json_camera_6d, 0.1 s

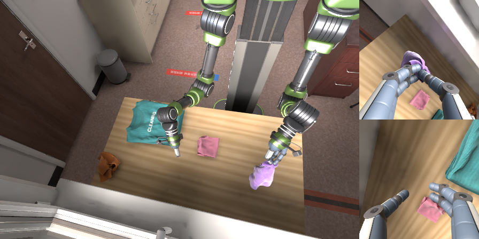R -20 162 1090, 8 59 80, -29 -76 58, 40, tips 0 -29 146, 12 28 147, -12 28 147. L 386 171 855, 2 77 63, -90 29 -33, 0, tips 0 5 145, 12 -6 147, -12 -7 147. Base. Camera 2022, -11 -44 -89
{"right": {"position": [-0.020, 0.162, 1.090], "rotation": [-0.953, 0.280, -0.113, -0.292, -0.759, 0.583], "gripper": 0.040, "thumb": [0.000, -0.029, 0.146], "index": [0.012, 0.028, 0.147], "middle": [-0.012, 0.028, 0.147]}, "left": {"position": [0.386, 0.171, 0.855], "rotation": [0.442, 0.563, -0.698, -0.897, 0.293, -0.332], "gripper": 0.000, "thumb": [0.000, 0.005, 0.145], "index": [0.012, -0.006, 0.147], "middle": [-0.012, -0.007, 0.147]}, "base": [0.000, 0.000, 0.000]}

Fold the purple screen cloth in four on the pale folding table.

{"right": {"position": [-0.020, 0.162, 1.090], "rotation": [-0.953, 0.280, -0.112, -0.292, -0.758, 0.583], "gripper": 0.040, "thumb": [0.000, -0.030, 0.146], "index": [0.012, 0.028, 0.147], "middle": [-0.012, 0.029, 0.147]}, "left": {"position": [0.387, 0.171, 0.855], "rotation": [0.442, 0.563, -0.698, -0.897, 0.293, -0.332], "gripper": 0.000, "thumb": [0.000, -0.011, 0.136], "index": [0.012, 0.010, 0.140], "middle": [-0.012, 0.007, 0.141]}, "base": [0.000, 0.000, 0.000]}
